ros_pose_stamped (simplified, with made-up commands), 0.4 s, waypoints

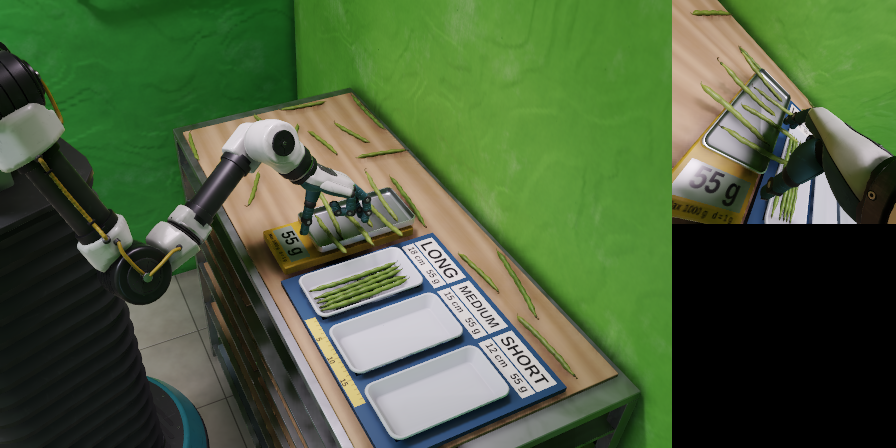R 451 -408 97, -7 -16 -98, 92 -40 0, 96, tips 15 -13 123, 24 106 124, 6 106 125, -10 40 66, -21 39 59. Base. Camera -278 -1133 966, 54 54 -65, 70 -71 0
pose: {position: {x: 0.4511, y: -0.4082, z: 0.0973}, orientation: {x: 0.833, y: 0.547, z: -0.073, w: 0.048}}
gripper: {position: 0.0960}
thumb: {thumb_x: 0.0155, thumb_y: -0.0125, thumb_z: 0.1229}
index: {index_x: 0.0235, index_y: 0.1055, index_z: 0.1243}
middle: {middle_x: 0.0065, middle_y: 0.1062, middle_z: 0.1252}
ring: {ring_x: -0.0100, ring_y: 0.0401, ring_z: 0.0658}
little: {little_x: -0.0212, little_y: 0.0391, little_z: 0.0594}
base: {forward: 0.0000, left: 0.0000, turn_left: 0.000}

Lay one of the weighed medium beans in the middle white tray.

pose: {position: {x: 0.5090, y: -0.3997, z: 0.0982}, orientation: {x: 0.831, y: 0.554, z: -0.040, w: 0.027}}
gripper: {position: 0.0643}
thumb: {thumb_x: 0.0146, thumb_y: 0.0085, thumb_z: 0.1242}
index: {index_x: 0.0234, index_y: 0.0832, index_z: 0.1257}
middle: {middle_x: 0.0064, middle_y: 0.0855, middle_z: 0.1253}
ring: {ring_x: -0.0101, ring_y: 0.0406, ring_z: 0.0653}
little: {little_x: -0.0218, little_y: 0.0398, little_z: 0.0586}
base: {forward: 0.0000, left: 0.0001, turn_left: 0.000}
